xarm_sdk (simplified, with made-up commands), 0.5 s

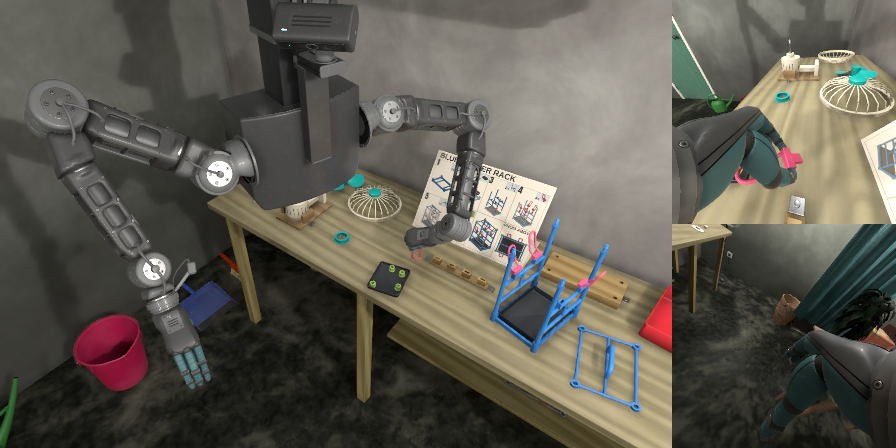R 287 -446 250, 0 0 -100, 100 0 0, 96, tips 15 -12 123, 21 106 124, 4 106 125, -13 107 122. L 134 349 66, -32 31 -89, 68 73 1, 18, tips 15 -24 124, 15 -70 125, 6 -44 63, -10 -42 57. Base. Camera 945 -468 1078, -66 40 -63, 54 84 -3
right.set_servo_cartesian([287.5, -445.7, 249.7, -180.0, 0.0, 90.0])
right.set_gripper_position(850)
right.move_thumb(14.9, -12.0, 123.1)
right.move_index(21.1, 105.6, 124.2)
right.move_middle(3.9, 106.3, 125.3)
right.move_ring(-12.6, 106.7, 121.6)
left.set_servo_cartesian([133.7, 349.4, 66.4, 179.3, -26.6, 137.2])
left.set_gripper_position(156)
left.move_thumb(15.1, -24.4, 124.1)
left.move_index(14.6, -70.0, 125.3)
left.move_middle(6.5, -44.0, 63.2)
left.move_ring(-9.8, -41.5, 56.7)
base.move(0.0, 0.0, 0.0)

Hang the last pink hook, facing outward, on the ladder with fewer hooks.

right.set_servo_cartesian([287.7, -445.6, 249.7, -180.0, 0.0, 90.0])
left.set_servo_cartesian([225.6, 379.3, 142.6, 179.4, -14.8, 146.4])
left.set_gripper_position(24)
left.move_thumb(16.2, -40.4, 120.0)
left.move_index(16.8, -54.4, 121.7)
left.move_middle(6.5, -45.0, 62.5)
left.move_ring(-9.8, -42.5, 55.8)
base.move(0.0, -0.1, 0.0)
